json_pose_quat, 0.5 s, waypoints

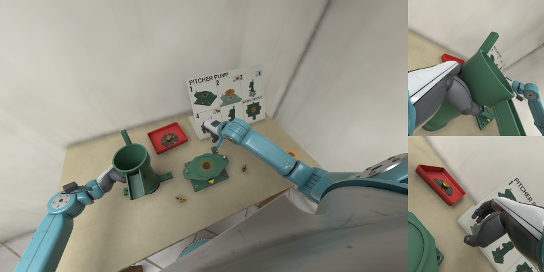R 510 -263 88, 24 -7 -97, 96 12 23, 45, tips 15 17 125, 24 77 125, 6 77 125. L 448 38 147, -37 -93 -4, -92 35 17, 58, tips 3 -13 122, 23 -86 124, 7 -86 125. Base. Head -28 50. Camera 133 -35 611, 57 -30 -77, -46 -89 0
{"right": {"position": [0.510, -0.263, 0.088], "rotation": [0.115, 0.661, 0.740, 0.056], "gripper": 0.045, "thumb": [0.015, 0.017, 0.125], "index": [0.024, 0.077, 0.125], "middle": [0.006, 0.077, 0.125]}, "left": {"position": [0.448, 0.038, 0.147], "rotation": [0.605, 0.455, -0.558, 0.340], "gripper": 0.058, "thumb": [0.003, -0.013, 0.122], "index": [0.023, -0.086, 0.124], "middle": [0.007, -0.086, 0.125]}, "base": [0.000, 0.000, 0.000], "head": [-0.482, 0.876]}

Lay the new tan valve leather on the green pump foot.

{"right": {"position": [0.417, -0.392, 0.083], "rotation": [0.073, 0.848, 0.516, 0.098], "gripper": 0.046, "middle": [0.006, 0.078, 0.125]}, "left": {"position": [0.445, 0.037, 0.146], "rotation": [0.601, 0.457, -0.562, 0.337], "gripper": 0.044, "thumb": [0.013, -0.051, 0.114], "index": [0.022, -0.064, 0.123], "middle": [0.006, -0.065, 0.120]}}
